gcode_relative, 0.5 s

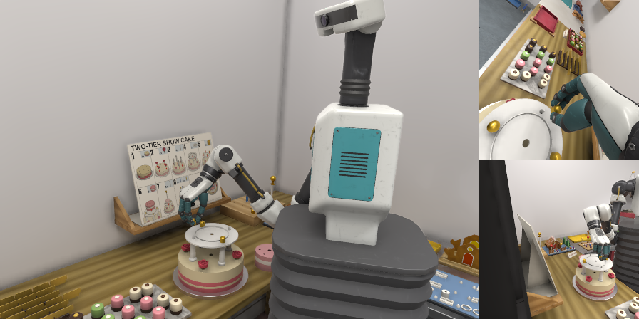R 435 -165 219, 3 2 -100, 65 76 3, 9, tips 15 33 124, 24 56 125, 6 58 125, -10 42 56, -22 42 51. Base. Camera 69 837 691, 21 -95 -25, -97 -23 4

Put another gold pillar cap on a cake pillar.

G91 G1 X-2.5 Y5.0 Z-5.9 A0.4 B0.6 C1.4 S0.0
